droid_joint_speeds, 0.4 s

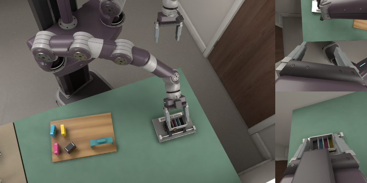R joints -38 75 3 51 108 -53 -64, 653 62 94, 72 -40 -57, -48 -88 0, 85. L joints 30 0 -1 135 36 42 89, 357 257 281, 35 -26 -90, -58 -82 1, 94. Torso joints 752. Base. Camera 690 -420 1234, -22 36 -91, 71 69 10

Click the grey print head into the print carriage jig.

[0.00, 0.17, -0.01, -0.13, -0.02, 0.01, 0.04, 0.21, 0.00, 0.00, 0.00, 0.00, 0.00, 0.00, 0.00, 0.00, 0.000, 0.000, 0.000, 0.000]
